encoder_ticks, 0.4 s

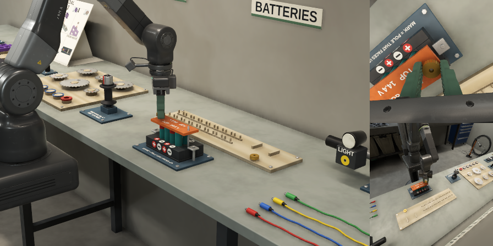R joints 0 35 101 0 44 33, 480 -62 108, 0 0 -100, 54 84 0, 25. Torso joints 503. Camera -532 -1463 693, 58 74 -34, 79 -62 1
2043,2442,3200,2046,2549,2428,25,503

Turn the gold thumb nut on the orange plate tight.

2045,2442,3202,2049,2545,3001,10,503
